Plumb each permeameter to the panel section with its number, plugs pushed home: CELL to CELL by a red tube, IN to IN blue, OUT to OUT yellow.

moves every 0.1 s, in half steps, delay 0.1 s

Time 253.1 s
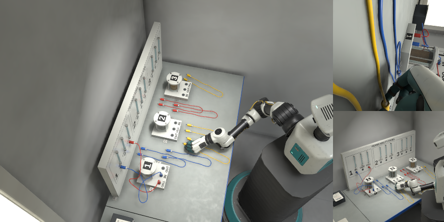C558 R526939463432557546444500417004t515534625i515563626m506543574r490540566l478539560e637896502

R500500500t501511496i502488496m500500499r500500499l501500499
Rt503521492i504478491m500500497r500500497l501500497
Rt504528488i506472487
Rm500500497r500500497
Ri505472487m500500497r500500497l501501497
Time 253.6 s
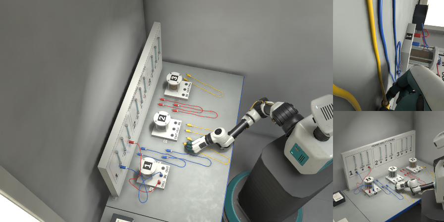C558 R526939463432557546444500417000t515536624i515560626m506544572r490540564l479539557e637896502

Rm500500497
Rm500500497r500500497
Rm500500497r500501497l500500498
hold
Rm500500497r500501497l500500498
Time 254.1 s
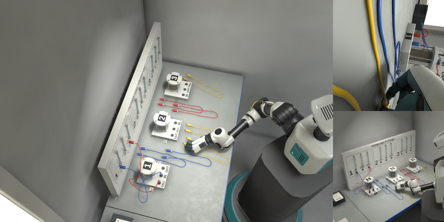C558 R525939463432557546444500417000t515537624i517560626m506544568r490540560l479540554e637896502

R502500499
R502492499m500500497r500501498l500501498
R502482499
R502460495496504500500t503523491i503475489m500501498r500501499
R503438488489508501500t502515495i501483494r499501499l500501499
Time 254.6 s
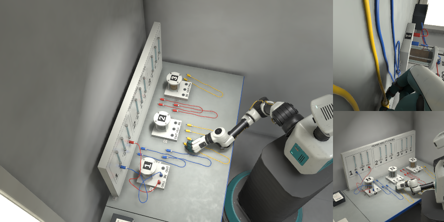C558 R526938463432557546443500418000t515537624i517560626m506544564r490541557l478541551e637895503

R504420476479518501500t502511496i501486495m500501499
R504412467469528500500i501486495r499501499
R502412457460536499500t502512496r500501500
R498418454456540501500
R494426454454542502500
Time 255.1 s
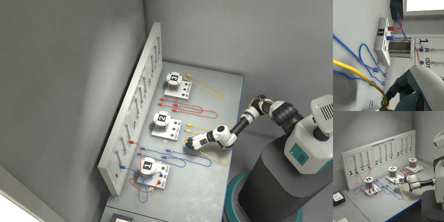C558 R527921458440566545431485430002t515536624i516560626m506545563r490543555l478542551e633894504

R488432457452542501500
R484440457452542501500
R480448459452542501500
R478456459454542502500
R476462463454542502500
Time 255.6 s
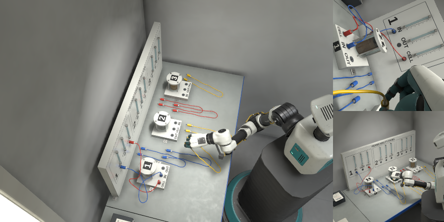C558 R524906447453582534413463468002t515536624i516560626m506545563r490543556l478542550e627907481

R472472465453542500500
R467478465452542501500
R464488466452542501500
R462494467453542503500
R458502469454542502500
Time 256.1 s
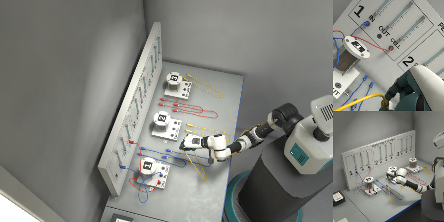C558 R517901438461591514410459515002t515536624i516560626m506545563r490543556l478542550e617911458

R454508469454542502500
R450516471452542501500
R449524471452540501500
R445532473452540501500
R441540475454540502500
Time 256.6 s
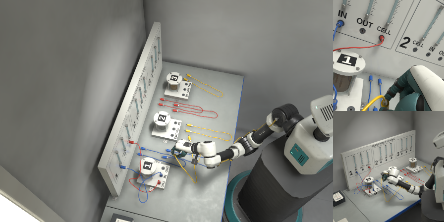C558 R505904430461592491423473559002t515536624i516560626m506545563r490543556l478542550e607908446

R442548477457538503500
R446556479461534501500t503513496
R460560486471526500500t503515495i502484494
R477556493483516502500t503518494i502481493
R492546497492506502500t503521492i503479491
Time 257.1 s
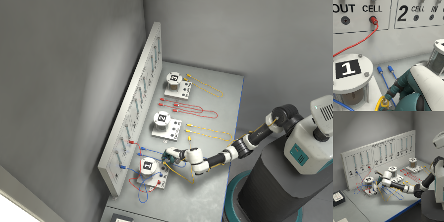C558 R491917425455585473445497583002t515536624i516560625m506545563r490543556l478542550e599904441

R499528498t502513496i502486496
R502510499t502512496i502487496
hold
hold
hold
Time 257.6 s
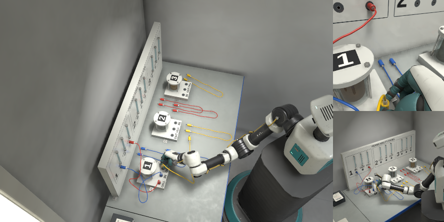C558 R490924424454584472447500585002t516536624i515560626m506545562r490543556l478542550e600904441

hold
R504496500
R505494502
hold
hold
hold
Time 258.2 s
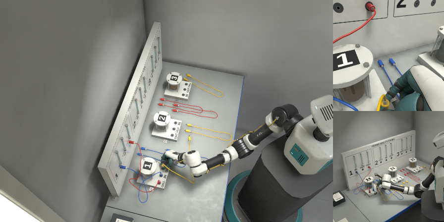C558 R490924424454584472447499585002t516536624i515560626m506545562r490543556l478542550e600905441

R504500498503502507500
R505502496506502513500t501513496i502485495
R504506494505500511500
R503504496
R502504499
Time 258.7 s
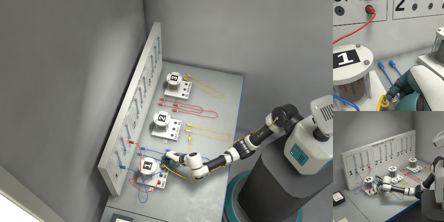C558 R490925424449582474447494585002t515535624i515560626m506545562r490543556l478542550e602906441

R502504499
R502502499
hold
R504502500
hold
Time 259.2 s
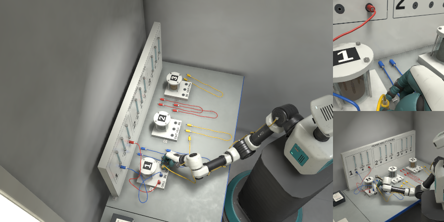C558 R490926424449582474447494585002t515535624i515560626m506545562r490543556l478542550e603906441

R502502499
R502504499t502517494i503483493
Rt502520492i504480491
R504506500t502523491i504477490
R504508498t502526489i505475488
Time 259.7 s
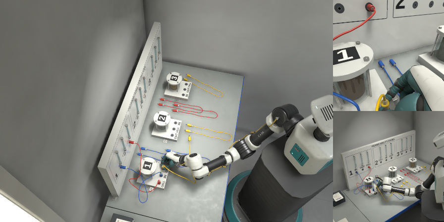C558 R490927424449582474447494585001t516536624i517559625m506545562r490543556l478542550e603906441

R502508499t502528487i502472486
R500510500t503529487i501471485
R503516501
R504518500
R504522500
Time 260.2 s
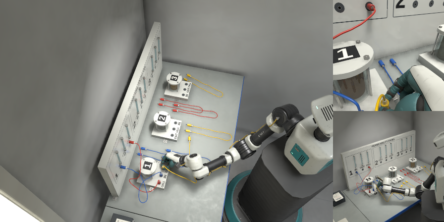C558 R490927424448581474447494585001t516536624i517559625m506545562r490543556l478542550e603906441

R504524498
R504526498
R505530497
R505532497
R505532497
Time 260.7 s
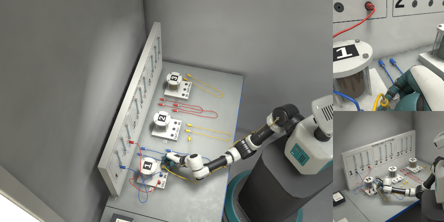C558 R491928424447581474447493585001t518536624i517559625m506545562r490543556l478542550e604906441

hold
R504530498
hold
hold
R504528498493500490500
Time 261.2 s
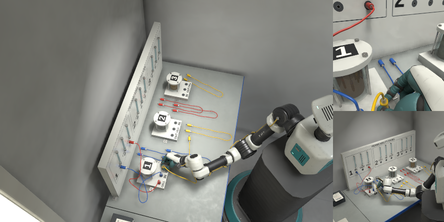C558 R491928424447581474447493585001t519536624i517559625m506545562r490543556l478542550e604906441

R503528501487500486500
R503528501
R504530500
R505528497499500494500
hold
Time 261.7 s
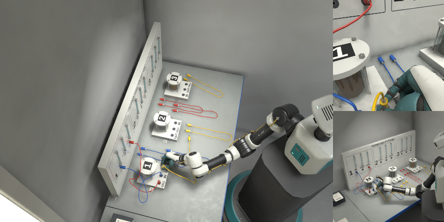C558 R491929424450581469447500585001t520536624i517559625m506545562r490543556l478542550e603906443

hold
hold
R503520496t499523491i504478491
R503512496501500493500t499508498i501492498
R502502495504500489500t500499500i501501500
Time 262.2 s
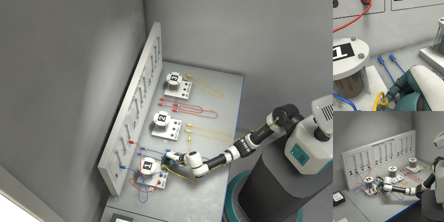C558 R491929425450581469447500585001t521536624i516559625m506545562r490543556l478542550e603906443

R499488494507500488500t500497500i501503500
R497476495513500485500t499495500i500504500
R496466495515502481500t497489500i500509500m500499505r500498504l500499504
R496462497517502481500t496491500i499508500m500499504r500499504l500499503
R498468496517500481500t496494500i499504500m500499508r500498507l501498506
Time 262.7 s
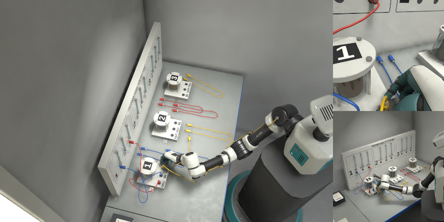C558 R490926424460589476448499585013t519528624i516567625m506544565r490542558l478541552e598903439

R499480498512500488500t497499500m500499507l501499502
R502488499t498500500m500500506r500500504l501498503
Rm500500502r500500502l501499503
Rm500500502r500500502
hold
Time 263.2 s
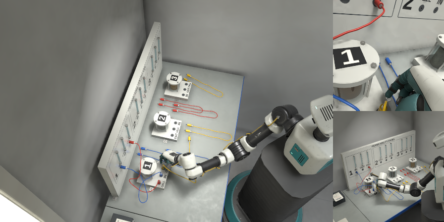C558 R490923424467593482448498585017t516525624i515569625m506543573r490541564l479539558e594900435

Rr500500501
R502500499t500503500i500498500
R501504502t500507499i501493499m500501498r500500499l500501499
R501506502t499510500i500490500m500501500r500500501l500500501
R501502502t500501500i500498500l500500501
Rt500505499i500495499m500500499r500500499l500500499
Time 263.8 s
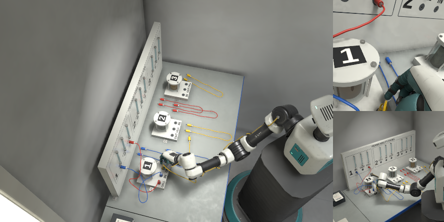C558 R490924425467593482448498585008t515531624i516564625m506544573r490541565l479539558e594900436

Rt500503500i500495500m500500501r500499500l500500501
Rt500503500i500497500l500500501
Rt500502501i500497501r500500501l500500501
Rt500499500i500499500
Rt500505498i501494498m500500499r500501499l500501499
Rt500502499i500497499m500499500r500501500
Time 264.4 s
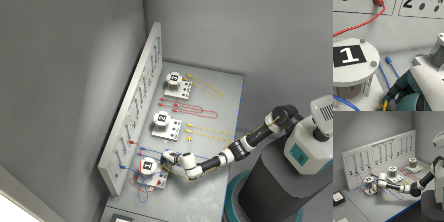C558 R490924425467593482448498585000t515535624i516556625m506544574r490540566l478539559e594900436

Rt500506499i501495499m500500498r500500499
Rt501508498i501493498m500500497r500500497l501500497
Rm500500497
R504498498m500500497r500500497
R504502498m500500497r500500497l501500498
R504506498m500500497l500501498
R505510497m500500497r500500497l500500498
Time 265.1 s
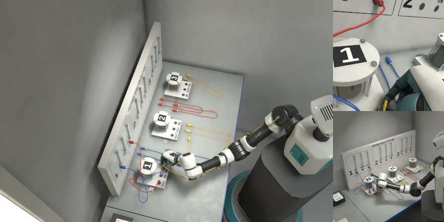C558 R490924424467593482448497585000t515537624i516555625m506544570r490540562l479540556e594900436

R505514497m500500497r500500497l500500498
R505518497
R505522497m500500497r500501498l500501498
R506524499
R506526499
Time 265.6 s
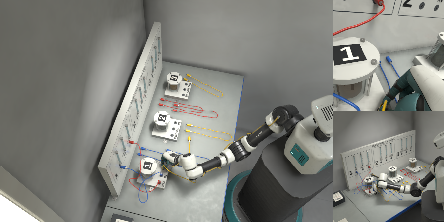C558 R490925424466592482448497585000t516537624i516555625m507544566r490541558l479540553e594900436

R506530499m500501498r499501499l500501499
R505534497
R507538497
R507540497r500501499
hold
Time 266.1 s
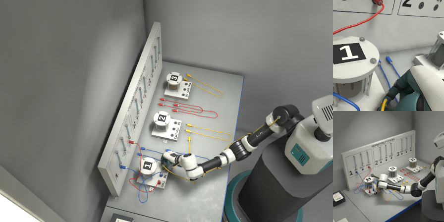C558 R490926424464592482448496585000t517537623i516555625m507545563r490542557l478542551e595900436

hold
R505536497t498505499i501495499m500500501
R505534497t498498500i500502500m500500502r500499502l501499503
R505528497t498491501i499510501m500500506r500498507l501498507
R505522497t497489501i498513501m500499506r500498509l500499505
R505512496t497488501i498512501l500499503
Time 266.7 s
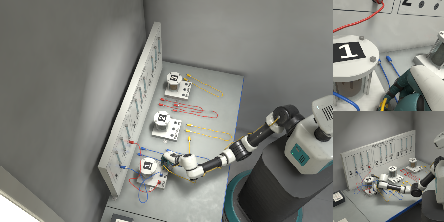C558 R491928424466592482448497585005t517533624i516561625m507545567r490541561l479540556e595901436

R501482497t499494501m500500503r500500504l500500502
R506472499t500498500i500501500
R510466502m499500502l500500502
R511454504m499500502
R512444506
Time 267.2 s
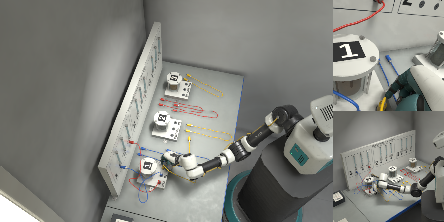C558 R491925424467593482448498585016t515526624i515568626m506544571r490540566l478540559e595901436

R512446506m500500502l501499501
R511458504
R507476501
Rm500500501
hold
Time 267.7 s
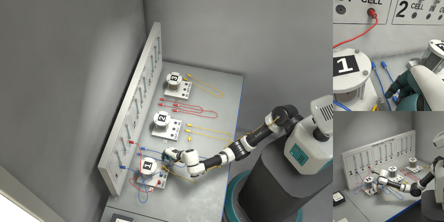C558 R493916425467593482448498585015t515526624i515568626m506544573r490540566l479539560e594900436

R502496499
hold
R511492504504498498500t500503500i500495499
R525486510506494495500t501512497i502487496m500500498r500500498l500501498
R548478526517488490500t500505499i500494499m500499500r500500499l500500499
R574468542527482483500t499498501i499503501m500500501r500499500
R593464560538476477500t499494502r500500501l500500501
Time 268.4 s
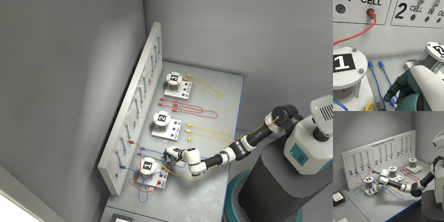C558 R497914428470594485445495583003t516533623i517559623m506544573r490540565l479539559e595901437

R600466570544472472500
R598474575547470469500
R592482580549470468500
R585492584549470468500
R579502586549468468500
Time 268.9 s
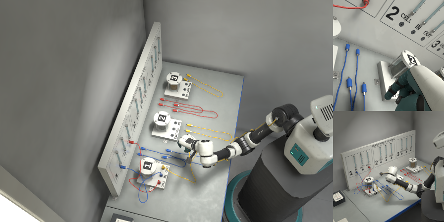C558 R519908445492599515425484565012t515528625i515566625m506544574r490540566l479539560e604907448

R568512587549468468500
R560522589550468469500
R550534591550470469500
R542542593550470469500
R532550594547470469500
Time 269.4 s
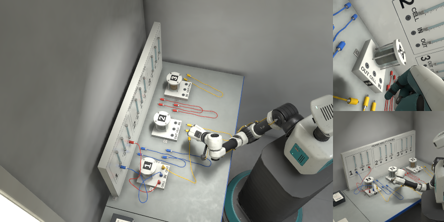C558 R536911468507585553408485536012t515527625i515566625m506544574r490540566l479539560e616909468

R524558591546470471500
R515554577537476476500
R508544558529482482500
R501526535517488490500
hold
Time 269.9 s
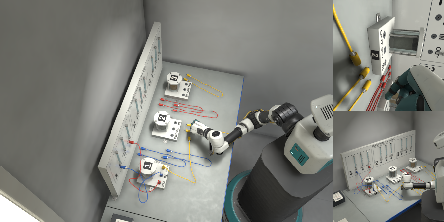C558 R541923489509560579401499512012t515527625i515566625m506544574r490540566l479539560e627904489

hold
R501496497
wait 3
R501498497
R498498496
hold
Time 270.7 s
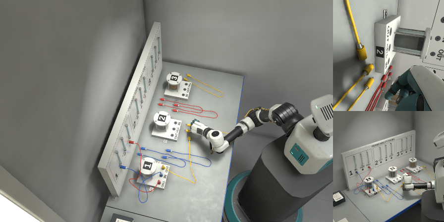C558 R541925491508557582400500509012t515527625i515566625m506544574r490540566l479539560e628903491

R499498498
hold
hold
B501501505
B504503519
B508507537
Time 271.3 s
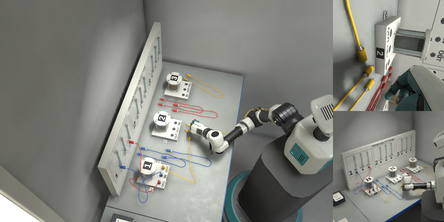C558 R540925490507557582400500508012t515527625i515566625m506544574r490540566l479539560e628903490

B511509548
B511509546
B508506532
R503498501
hold
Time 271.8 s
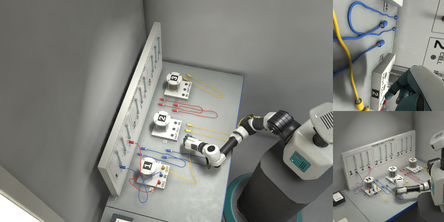C558 R528925465496557582400500495012t515527625i515566625m506544574r490540566l479539560e616903478

hold
hold
hold
hold
hold
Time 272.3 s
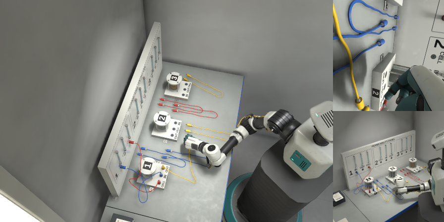C558 R529925466496557582400500495012t515527625i515566625m506544574r490540566l479539560e616903478

hold
hold
R503496496500502500500
R503496496
hold
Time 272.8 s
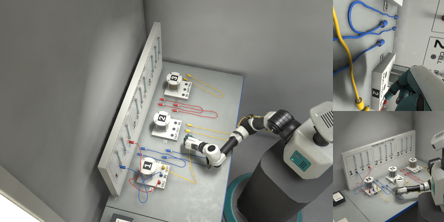C558 R529925466497557582400500496012t515527625i515566625m506544574r490540566l479539560e616903478

hold
R502506504
R501514511
R500528518
R500538522
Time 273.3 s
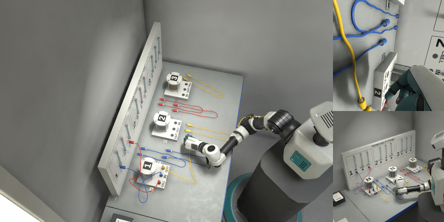C558 R529927467497557582400500496012t515527625i515566625m506544574r490540566l479539560e616903478

R501544521
R502540517
R502534508
R501526502
R502518499
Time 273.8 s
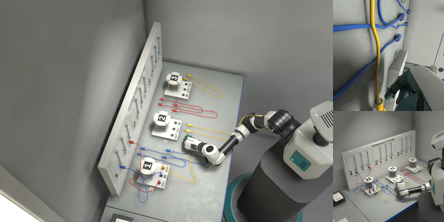C558 R529937471497557582400500496012t515527625i515566625m506544574r490540566l479539560e619902480

R502512499
hold
R499500498
hold
hold
Rt501500500i500501500
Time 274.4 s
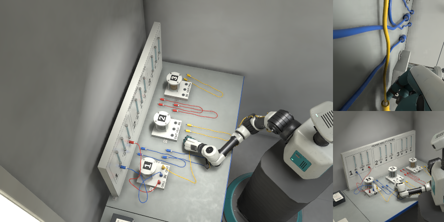C558 R529939471497557582400500496013t514527625i515566625m506544574r490540566l479539560e619903479

Rt501506500i501495500
hold
Rt501506500
Rt501506500i501494500
Rt501505500i501494500
Rt501506500i501493500
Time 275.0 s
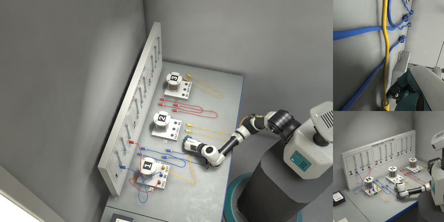C558 R529939471496557582400500496004t515534625i515562626m506544574r490540566l479539560e619903479

Rt501506498i501492498
Rt502516494i503482493m500500497r500500497l500500498
Rt503526488i505473487l501500497
Rt504528487i506471486m500500497r500500497
Rt504528487i506471486m500500497r500500497l501501497
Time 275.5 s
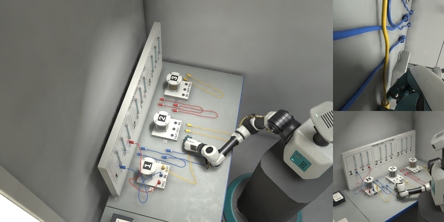C558 R529939471496557582400500496001t515536624i516560626m506544572r490540564l479539557e619903479

Rt503527488m500500497r500500497
Rm500500497r500500497l500500498
Rm500500497r500500497l500500498
hold
Rm500500497r500501497l500501498
hold
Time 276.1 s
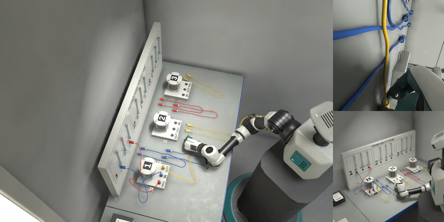C558 R529939471496557582400500496001t515537624i515560626m506544566r490541558l479540553e619903479

R502498499m500500497l500501498
R502490499m500500497r499501499
R502478499
R498454496501498497500t503524490i505474488m500501498r500501499l500501499
R491432491500496496500t502516494i503481493r500501499
R476408483501490488500t502512496i503485495
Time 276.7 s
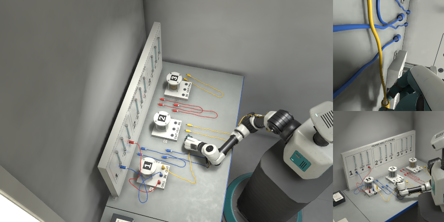C558 R529934471497557582400501495001t515536624i516560626m506545563r490542556l478542551e618902480

R464392475500486482500r500501499
R452380465500480478500t501513496
R445378460501476475500t501514496i502485495
R438380454501472475500
R434384454501468475500
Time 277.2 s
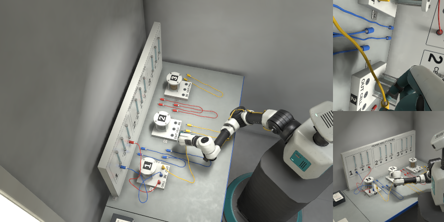C558 R518908465494558581403517480002t515535625i517560626m506546562r490543556l478542551e601893485

R429390450499462476500t502517494i502482493
R426394447499458476500t503520493i503480492
R419404443499454479500t504522491i504477490
R415416439498448481500t504525490i505475489
R409434435498442486500t504527488i505472487
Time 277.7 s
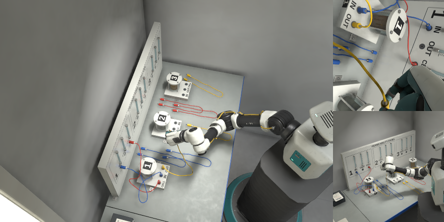C558 R499884452479561577420535451002t515536624i515559626m507546562r490543556l478542550e579886474

R404454433496438491500t504528487i506471486
R402482434497436499500
R403506436496436506500
R408534438497438512500
R410556441494442516500
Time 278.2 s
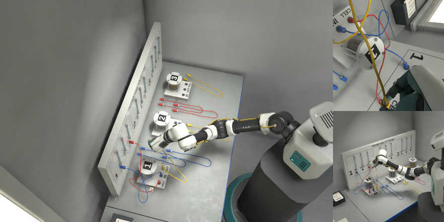C558 R475879436447564556456536418001t515536624i516559626m507546562r490543555l478542550e568881458

R418572449496450520500
R425574463496460520500
R436560478498474514500
R444536494498484510500
R459516502
